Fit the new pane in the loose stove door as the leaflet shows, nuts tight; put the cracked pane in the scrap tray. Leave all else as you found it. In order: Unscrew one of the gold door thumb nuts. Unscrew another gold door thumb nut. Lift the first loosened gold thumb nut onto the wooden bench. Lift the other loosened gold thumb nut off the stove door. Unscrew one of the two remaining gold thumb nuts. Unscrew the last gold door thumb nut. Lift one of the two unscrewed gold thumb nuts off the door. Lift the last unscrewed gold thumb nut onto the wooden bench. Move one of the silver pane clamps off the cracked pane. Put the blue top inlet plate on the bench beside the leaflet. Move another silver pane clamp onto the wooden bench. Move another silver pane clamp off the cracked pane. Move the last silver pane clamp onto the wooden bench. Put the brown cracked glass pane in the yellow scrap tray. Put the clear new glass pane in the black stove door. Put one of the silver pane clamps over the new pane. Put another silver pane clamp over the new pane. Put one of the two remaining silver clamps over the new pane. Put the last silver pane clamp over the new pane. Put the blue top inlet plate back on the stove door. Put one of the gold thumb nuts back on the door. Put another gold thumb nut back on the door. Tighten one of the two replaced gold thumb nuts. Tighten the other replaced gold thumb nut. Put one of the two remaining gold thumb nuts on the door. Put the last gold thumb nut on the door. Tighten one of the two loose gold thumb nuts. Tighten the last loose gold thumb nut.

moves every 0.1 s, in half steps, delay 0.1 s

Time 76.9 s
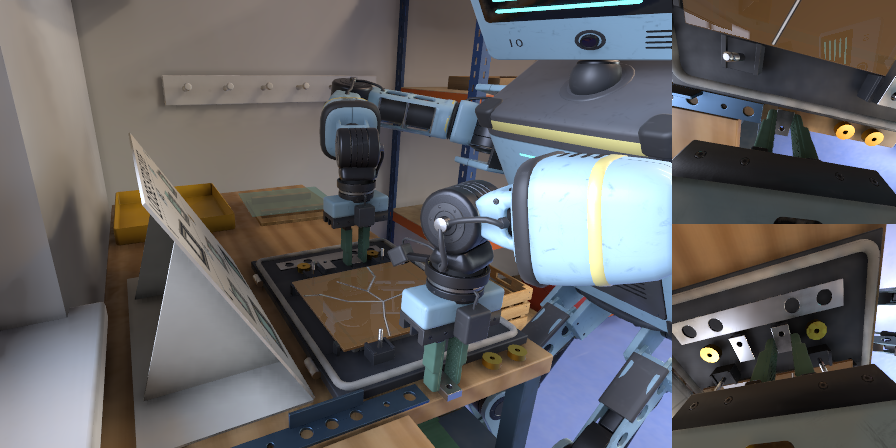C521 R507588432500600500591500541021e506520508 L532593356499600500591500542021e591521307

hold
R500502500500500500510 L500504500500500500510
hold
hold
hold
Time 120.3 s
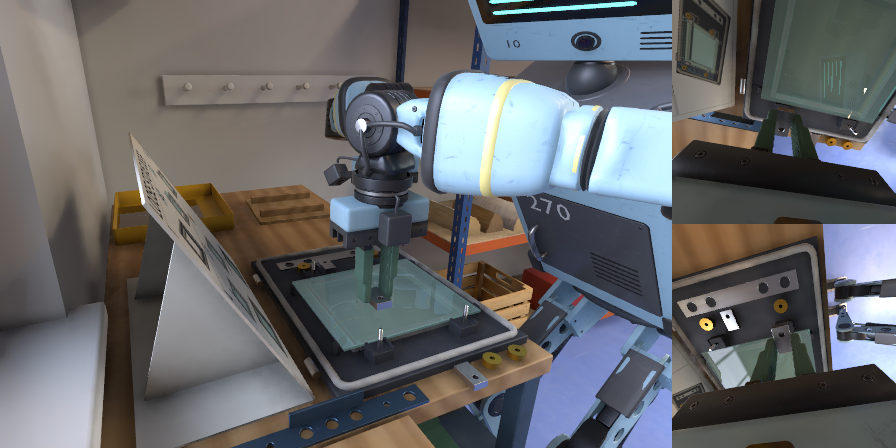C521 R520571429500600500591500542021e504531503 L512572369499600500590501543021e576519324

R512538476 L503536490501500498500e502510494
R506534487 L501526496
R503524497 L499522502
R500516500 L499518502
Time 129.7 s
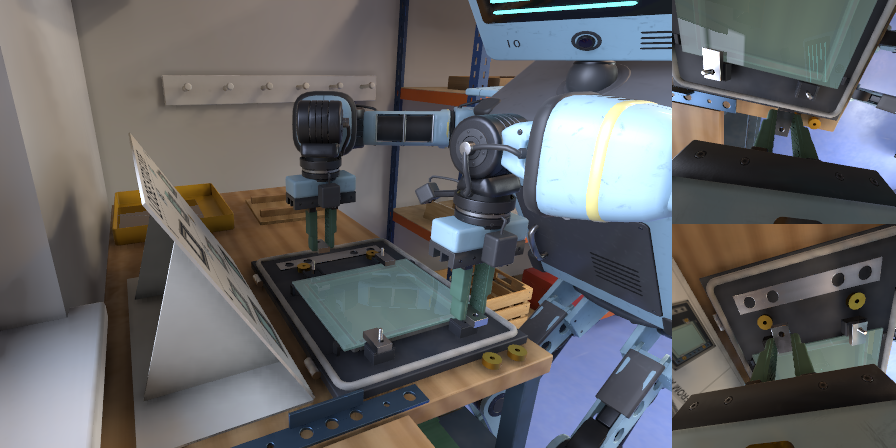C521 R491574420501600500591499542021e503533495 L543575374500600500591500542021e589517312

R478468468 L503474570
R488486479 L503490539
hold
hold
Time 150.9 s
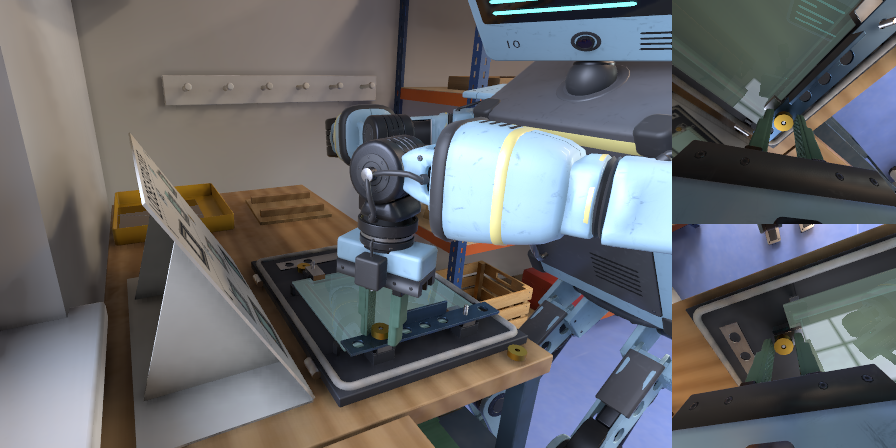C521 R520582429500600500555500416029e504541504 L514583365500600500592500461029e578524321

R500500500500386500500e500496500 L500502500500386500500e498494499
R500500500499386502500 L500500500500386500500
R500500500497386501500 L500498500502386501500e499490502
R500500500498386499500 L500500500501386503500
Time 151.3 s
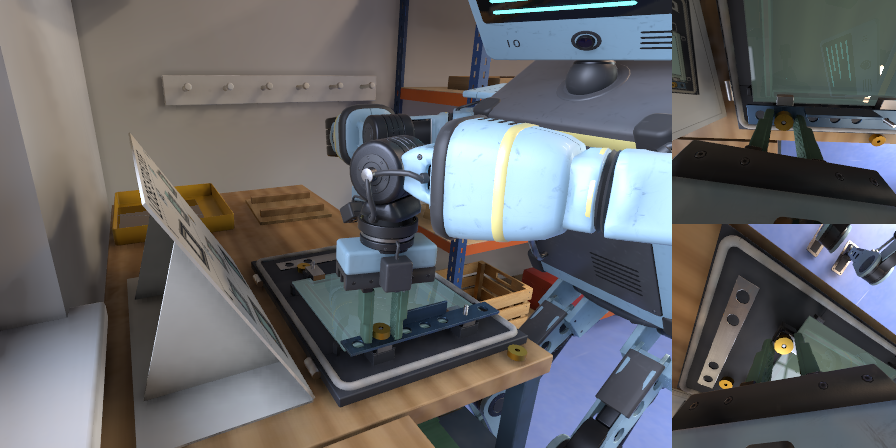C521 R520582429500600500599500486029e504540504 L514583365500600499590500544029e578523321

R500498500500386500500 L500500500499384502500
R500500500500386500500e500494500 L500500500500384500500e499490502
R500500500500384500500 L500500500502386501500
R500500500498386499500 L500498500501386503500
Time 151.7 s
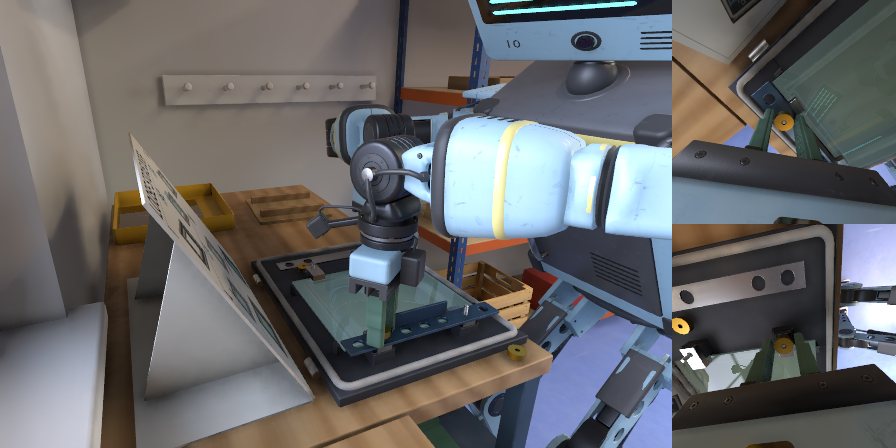C521 R520582429500600500575500566029e504540504 L514583364500600499525500597029e578521322

R500500500498386499500 L500500500501386503500e503492499
R498500499500386500500 L500500500499386502500
R500500500500386500500 L500500500500386500500e498484506
R500500500500386500500 L500500500502386501500
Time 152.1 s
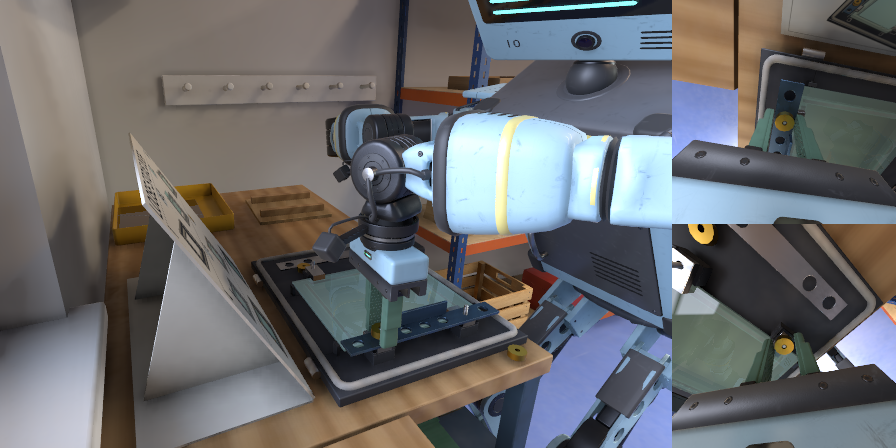C521 R520582429500600500500500600029e504540504 L514583365500600499444501583029e578519322

R500500500498386499500 L500498500501386503500
R500500500498390499471e499496502 L500500500501392503471e501490503
R500500500499428502500 L500500500500428500500
L500500500500472500500
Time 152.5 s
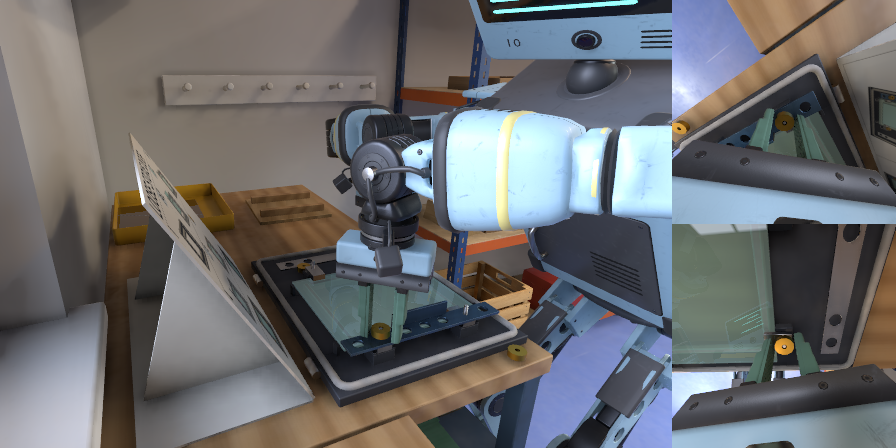C521 R520582429500600499426500567022e504540504 L514583364500600500401500514023e578517322

R500498500500496500500
R500498500500504500500 L500500500500506500500
R500500500500542500500 L500500500500544500500
R500500500500588500500 L500500500500588500500
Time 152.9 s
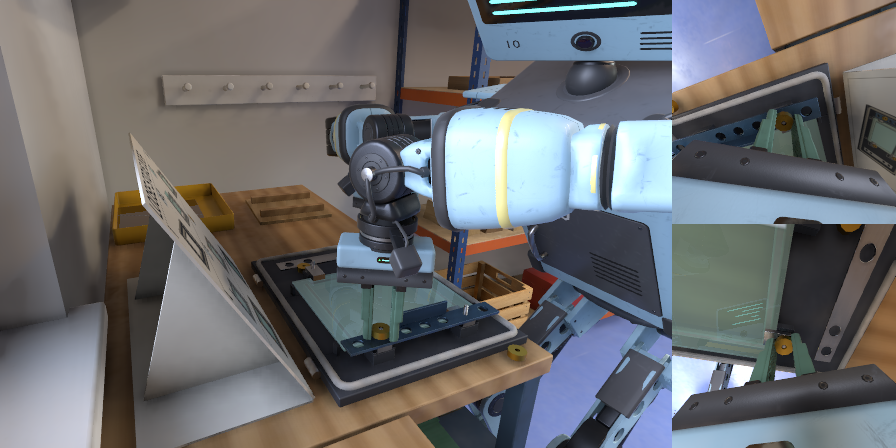C521 R520582429500600499428500569022e504540504 L514583365500600500401500517022e578518322

R500500500500610500500 L502500501500610500500e501510496
R500500500503614499500 L502500501499614497500
R500500500503614499500e499496496 L502500501499614497500e498506499
R500500500500614500500 L502500501499614497500
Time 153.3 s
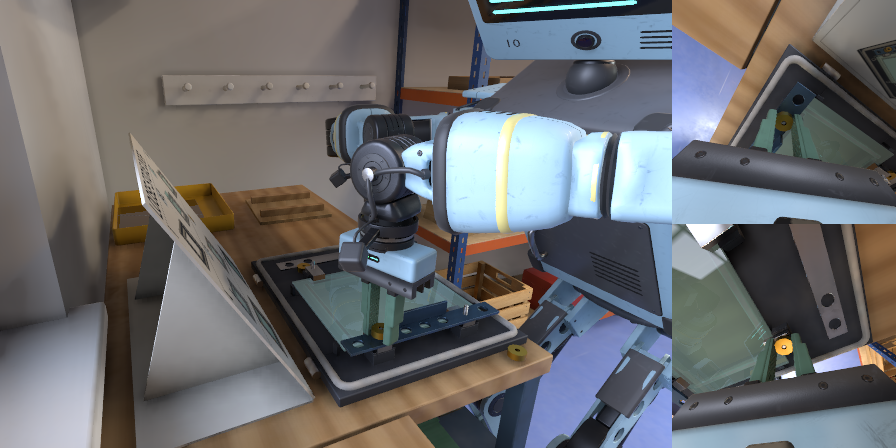C521 R520582429500600500510500599022e504540504 L514583365500600500453500588022e578520322

R501500498500614500500 L502500501499614497500
R501500498502614501500 L502500501499614497500e497504501
R501500498502614501500 L503500499497614497500
R501500498501614498500e500496500 L503500499497614497500
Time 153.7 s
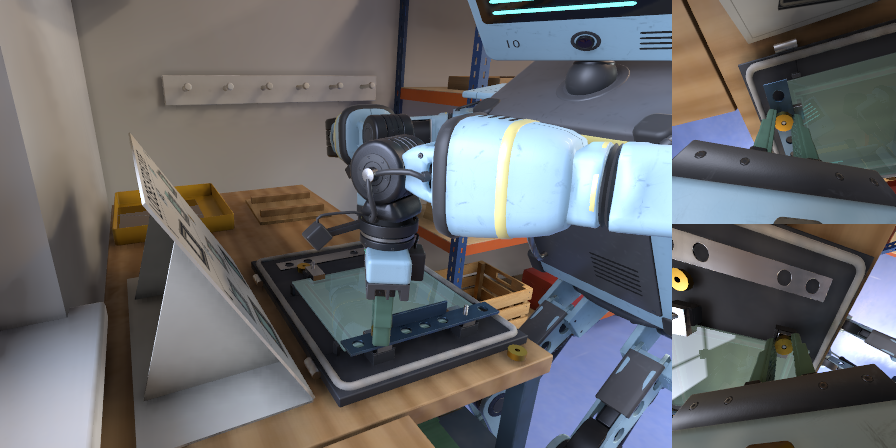C521 R520582429500600500575500566022e504541504 L514583365500600501525500597022e578522321

R501500498501614498500 L503500499497614497500
R501500498500614500500 L503500499498614499500e501504498
R501500498500616500500 L503500499498614499500
R501500498501616498500 L501500498498614499500
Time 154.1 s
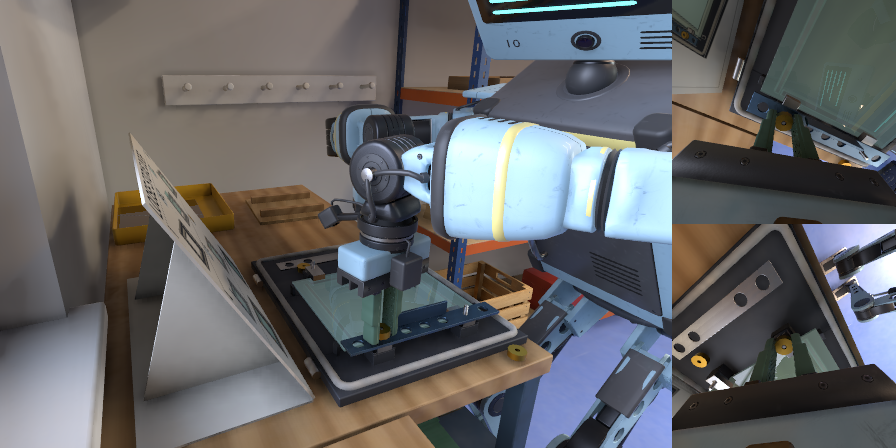C521 R520582429500600499599500487022e504541505 L514583365500600500590500544022e578523321

R499500497503614499500e500494500 L501500498498614499500e498502499
R499500497503614499500 L501500498496614499500
R499500497500614500500 L501500498496614499500
R499500497500614500500 L501500498499616497500e500502500
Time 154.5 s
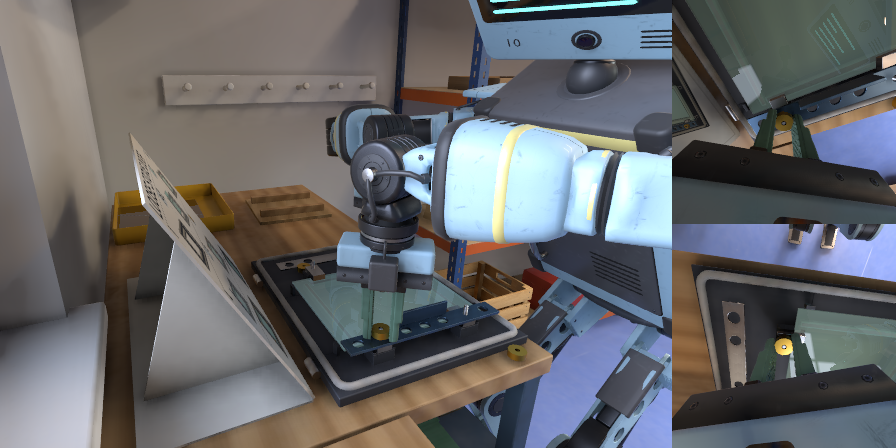C521 R520582429500600500555500416022e504540504 L514583365500600500592500462022e578525321

R499498497502614501500 L501500498499616497500
R498500499502614501500e499496497 L501500498499614497500
R498500499500614500500 L501500498499614497500
R498500499502616501500 L501500498499614497500e497498503
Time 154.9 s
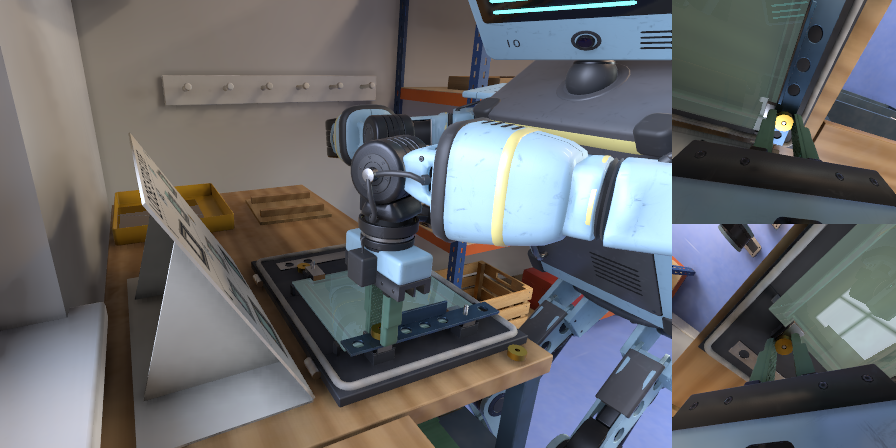C521 R520582429500600499473499404022e504540504 L514583365500600500531500405022e578526321

R498500499502612501500 L500500500497610497500
R498500499500576500500 L500500500498576499500
R498500499500532500500 L500500500498532499500
hold
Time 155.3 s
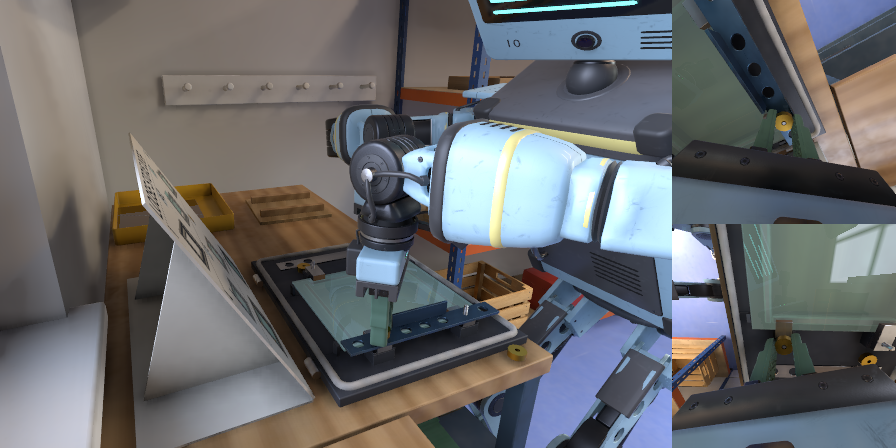C521 R520582429500600499420499440022e504541504 L514583365500600500467500406022e578526321

hold
R500498500501498498510 L500500500500500500510
R500498500501498498507 L500500500500500500507
hold
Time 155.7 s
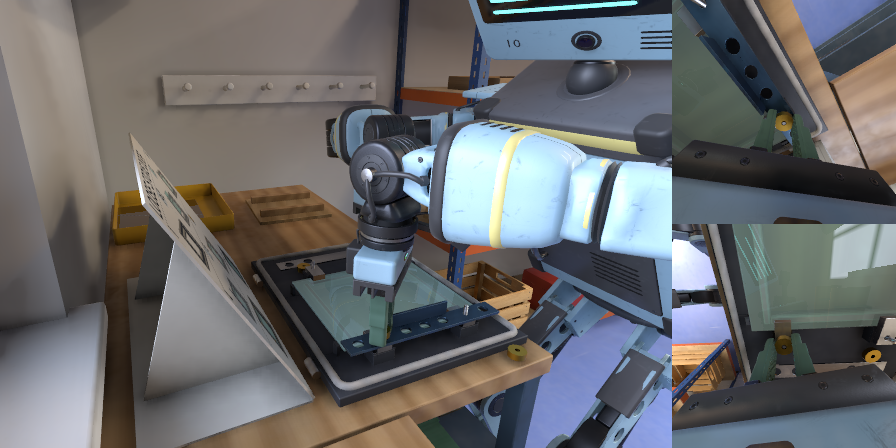C521 R520582429501600499419500441029e504541504 L514583365500600500466501406029e578526321

hold
R500502500500496500500 L500500500498496499500
R500502500500462500500 L500500500499460502500
R500500500499418502500 L500500500499416502500e503494499
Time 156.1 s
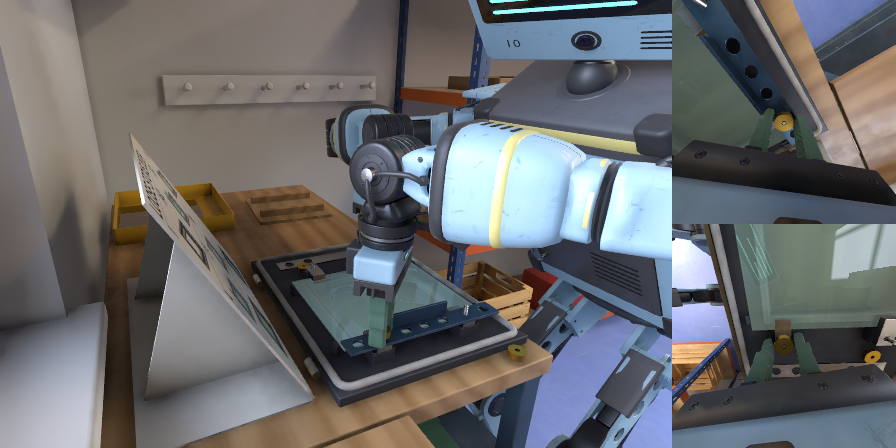C521 R520582429501600500422500437029e504541504 L514583365501600500470500405029e578526321

R500498500499392502500 L500500500502392501500
R500500500500386500500e500494500 L500500500502388501500e498494499
R500502500498386499500 L501500498499386502500
R498500499498386499500 L500500500499386502500
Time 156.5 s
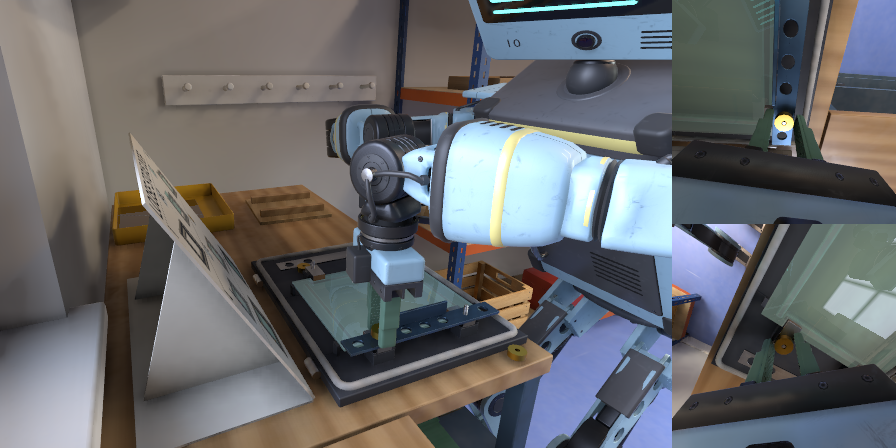C521 R520582429500600500489500401029e504540504 L514583365500600500547500412029e578525321

R500500500500386500500 L500500500501386503500e500494500
R500500500500386500500 L500500500502386501500
R500500500498386499500e499496502 L500498500500386500500e501490504
R500500500498386499500 L500500500500386500500
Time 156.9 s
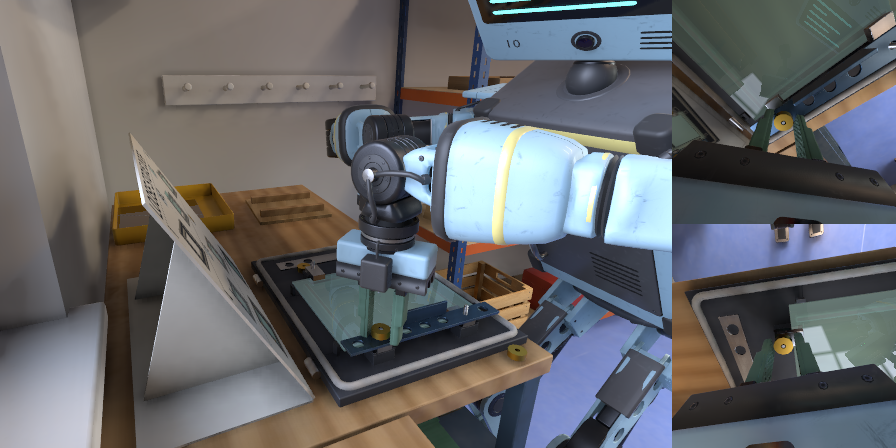C521 R520582429501600500575499434029e504540504 L514583365500600500599500488029e578524321

R500500500497386501500 L500500500499384502500e499492502
R500500500499386502500 L500500500501386503500
R500500500500386500500 L500500500501386503500e497492503
R500500500500384500500 L500500500502386501500
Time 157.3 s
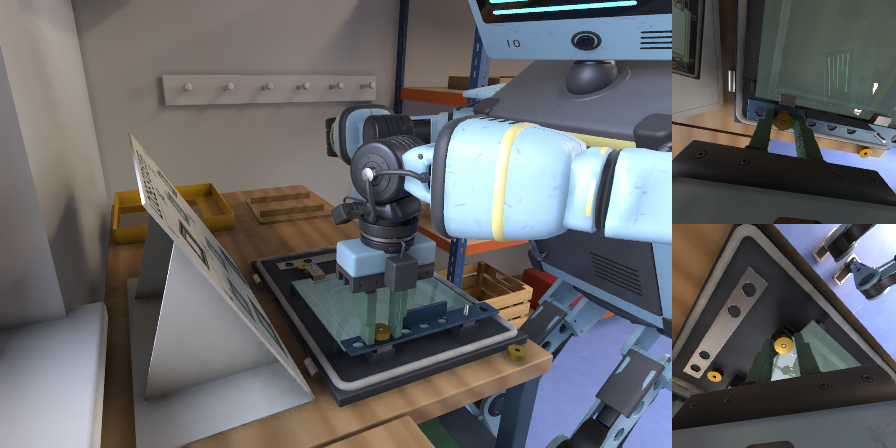C521 R520582429500600500600500503029e504540504 L514583365500600500581500559029e578523321

R500500500498386499500e500496500 L500500500502386501500e501490503
R500500500498386499500 L500500500500386500500
R500500500500386500500 L500500500499386502500
R499500502500386500500 L500500500501386503500e502490501
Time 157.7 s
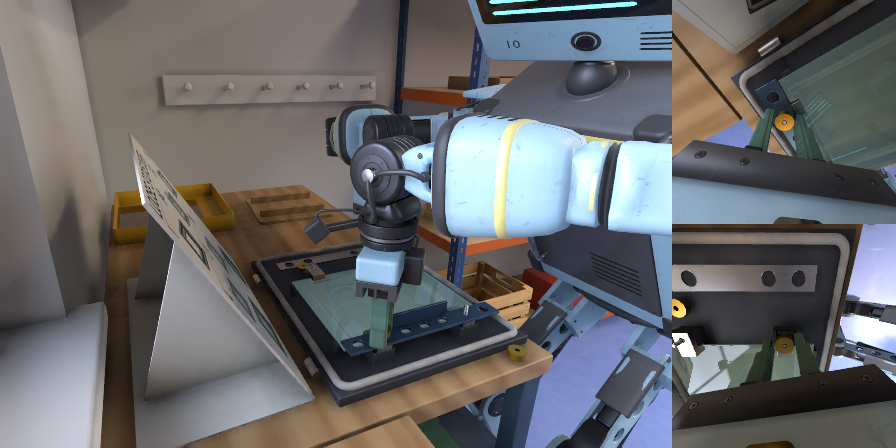C521 R520582429500600500563500578029e504540504 L514583365500600499509500600029e578521322

R500500500498386499500 L500500500501386503500
R500500500498386499500 L500498500502386501500
R500500500500386500500e499496497 L500502500502386501500e499490504
R500500500499386502500 L500500500500386500500
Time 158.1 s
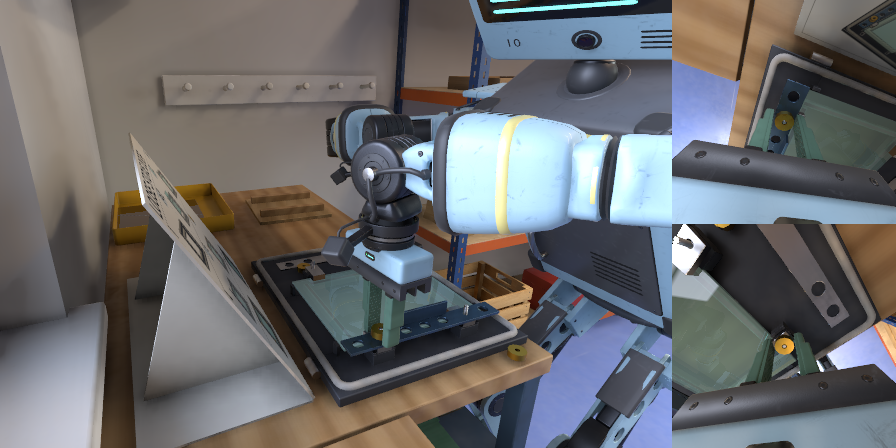C521 R520582429501600500483500599029e504540504 L514583365500600500431500572029e578519322

R500500500498386499471 L500498500499386502471
R500500500500420500500 L500500500499420502500
R500500500500466500500 L500500500500466500500
hold
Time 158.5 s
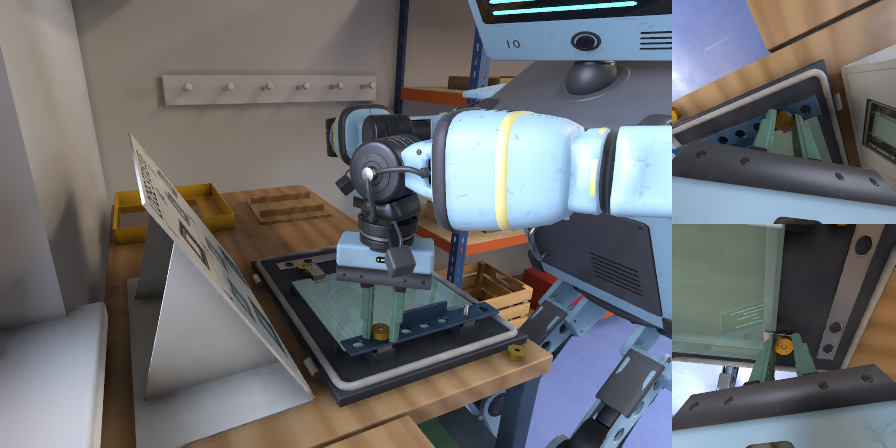C521 R520582429500600500425500566022e504540504 L514583365500600499401500513022e578518322

hold
R500500500500534500500 L500500500500534500500e500500500
R500500500500580500500 L500502500501580498500
R500500500500608500500e501494498 L500502500501608498500e499506497
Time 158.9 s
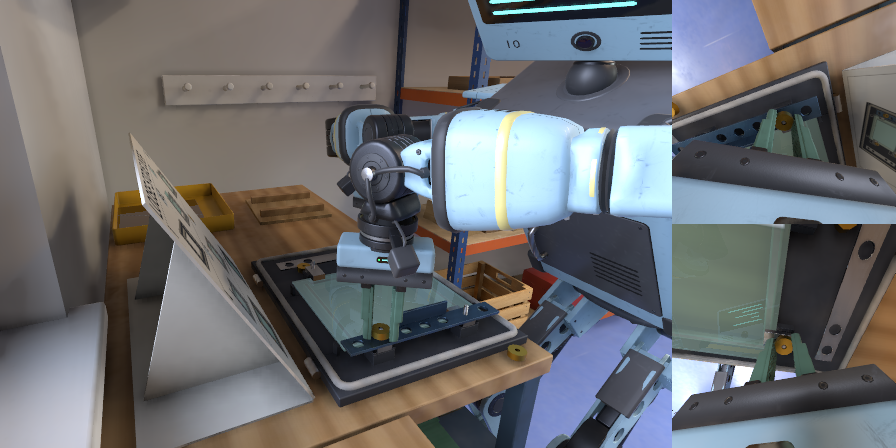C521 R520582429500600499437501578022e504541504 L514583365500600499404500529022e578519322

R500500500502614501500 L500500500501614498500
R500500500503614499500 L502502501499614497500
R500500500501614498500 L502502501499614497500e498508499
R501500498500614500500 L502502501499614497500
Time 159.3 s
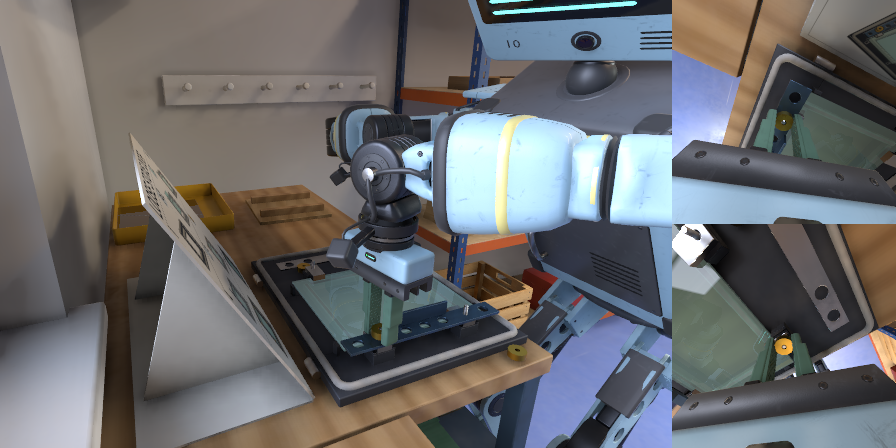C521 R520582429500600500517500599022e504540505 L514583365500600500459500591022e578520321

R501500498502614501500 L502502501499614497500
R501500498502614501500e499496497 L503502499499614497500e497506501
R501500498500614500500 L503502499497614497500
R501500498500614500500 L501502498497614497500
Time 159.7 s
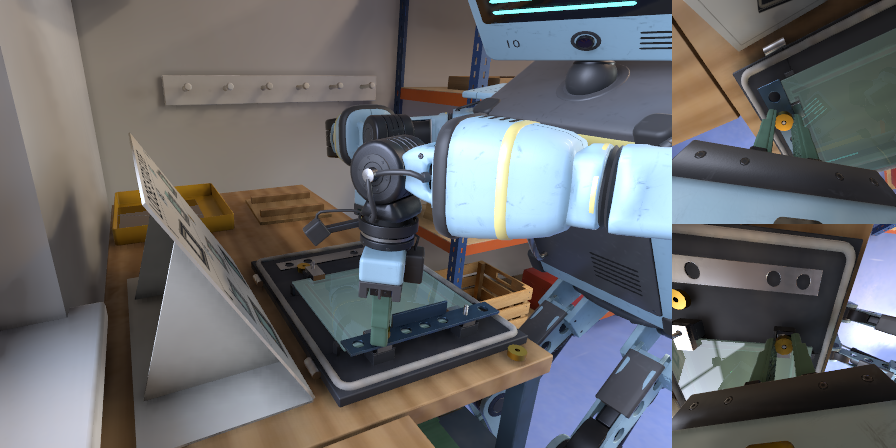C521 R520582429500600500585500552022e504540504 L514583365500600501541500591022e578522321

R501500498501614498500 L500502500499616497500e500506500
R501500498501614498500 L501502498498616499500
R501500498501616498500e500496500 L501502498498614499500
R499500497501616498500 L501502498498614499500
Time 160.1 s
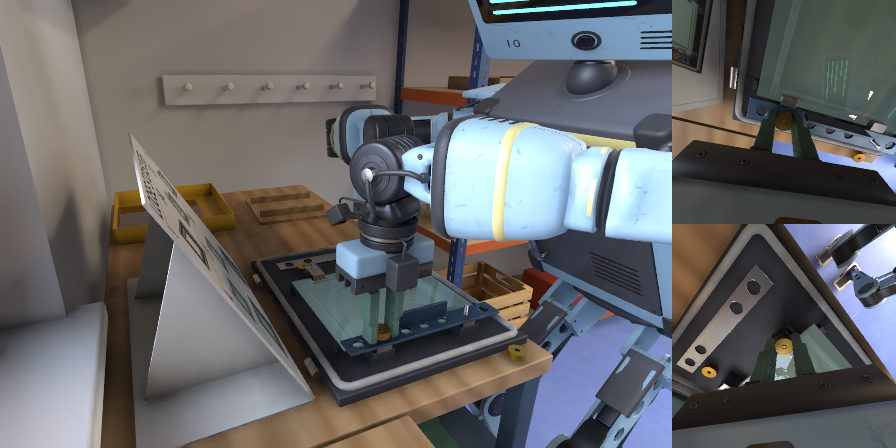C521 R520582429500600499595500470022e504540504 L514583365500600500596500528022e578524321

R499500497501614498500 L501502498498614499500e497502501
R499500497501614498500 L501502498499614497500
R499500497500614500500 L501502498499614497500
R499500497502614501500e499496502 L501502498498614499500e498502499
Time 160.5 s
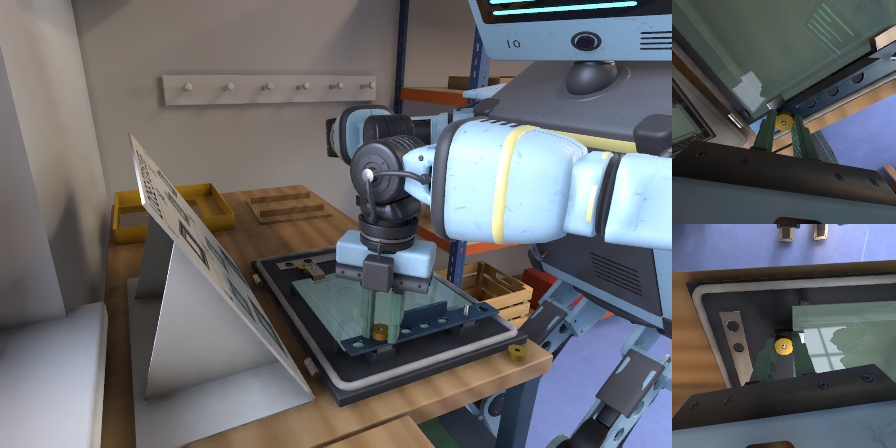C521 R520582429500600499530499405022e504541504 L514583365500600500578500437022e578525321

R498500499502614501500 L501502498498614499500
R498500499502616501500 L501502498498614499500
R498500499503616499500 L501502498497614497500e497502503
R498500499503614499500 L501502498497614497500
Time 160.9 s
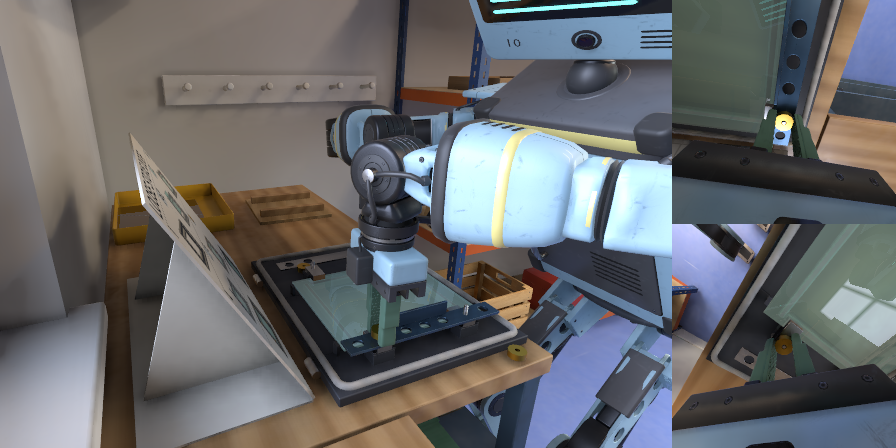C521 R520582429500600499456499410022e504541504 L514583365500600501515501401022e578526321

R498500499502584501500e498496499 L500502500498584499500
R498500499500538500500 L500502500498538499500
R498500499500510500500 L500502500498510499500
hold
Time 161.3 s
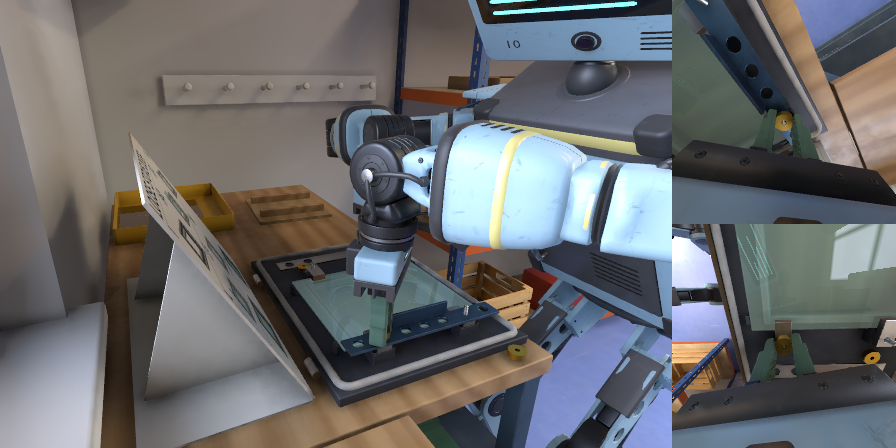C521 R520582429500600499419500441022e504541504 L514583365500600500466500406022e578527321

R500500500500500500510 L500502500498500499510
R500500500500498500507 L500502500498500499507
L500500500
hold
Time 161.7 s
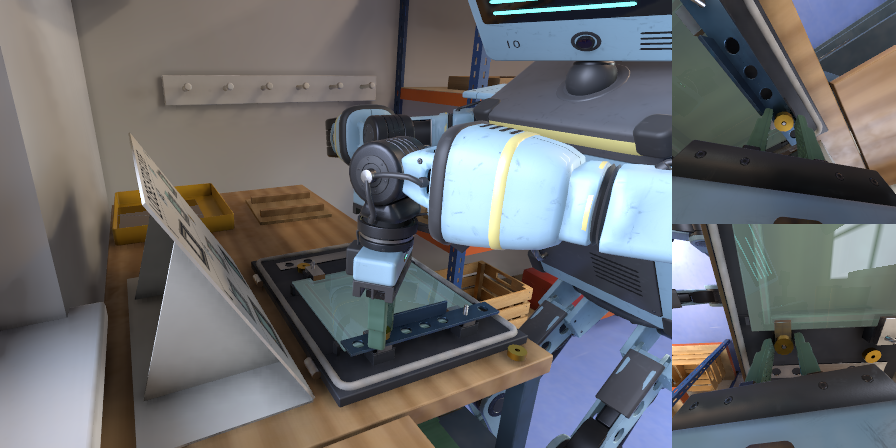C521 R520582429500600499419500441029e504541504 L514583365501600500466500406029e578527321

R500500500
R500500500500470500500 L500500500500468500500
R500500500500422500500 L500500500501422503500e500492500
R500500500500392500500 L500500500501392503500
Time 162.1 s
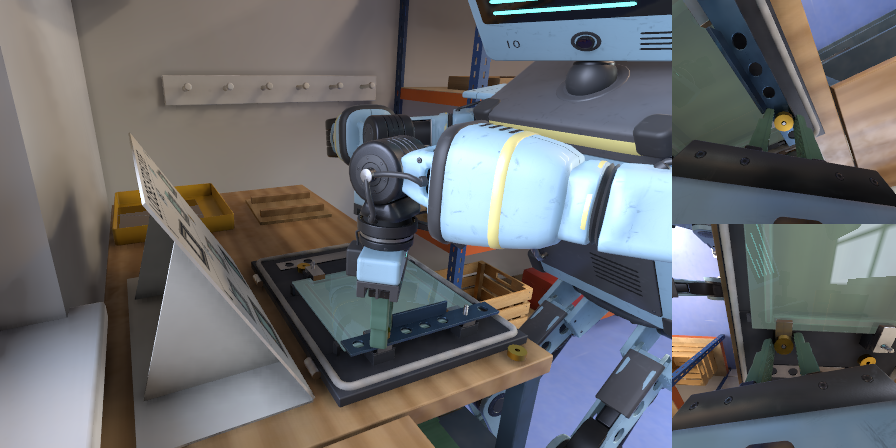C521 R520582429500600499438500422029e504541504 L514583365500600500492500400029e578526321

R500500500500384500500 L501500498499384502500
R500500500498384499500e500496500 L500500500499384502500e501494503
R500500500498384499500 L500500500501384503500
R500500500497384501500 L500498500502382501500e499490502
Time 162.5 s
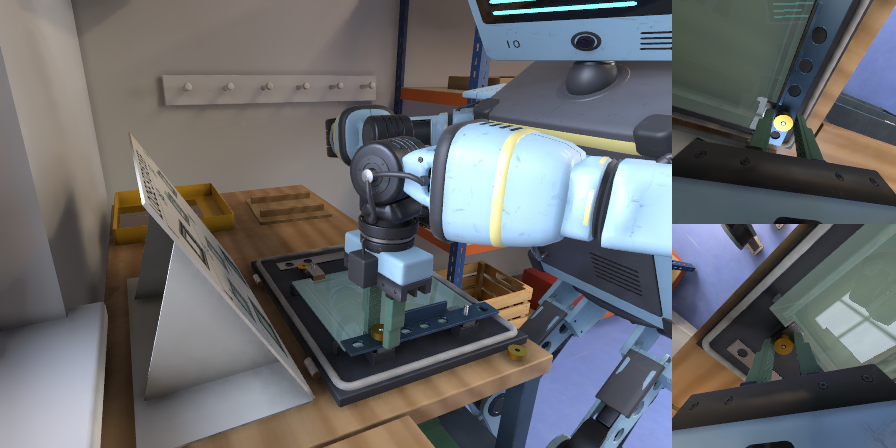C521 R520582429501600500520499402029e504540504 L514583365500600499571500430029e578525321

R500500500499382502500 L500500500502382501500
R500500500500382500500 L498500499499384502500
R500502500500384500500 L500502500500384500500e499494502
R500500500498384499500 L500500500502382501500
